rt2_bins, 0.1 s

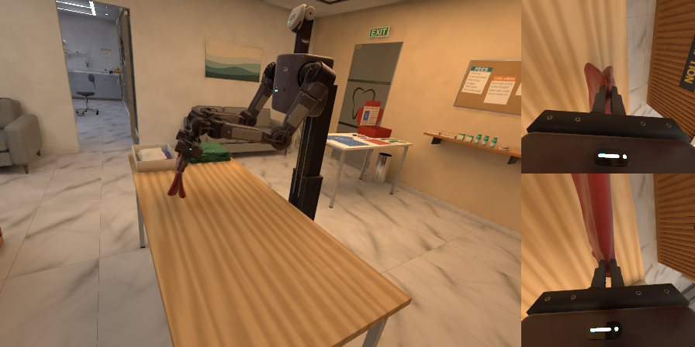R 599 -115 1003, 36 -4 -93, 93 -10 36, 8. L 619 82 1003, 36 -4 -93, 93 -10 36, 8. Base. Camera 715 1164 1423, -38 -85 -36, -92 37 11

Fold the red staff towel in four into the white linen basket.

0 138 125 135 128 126 134 255 131 125 136 128 124 136 255 128 128 128
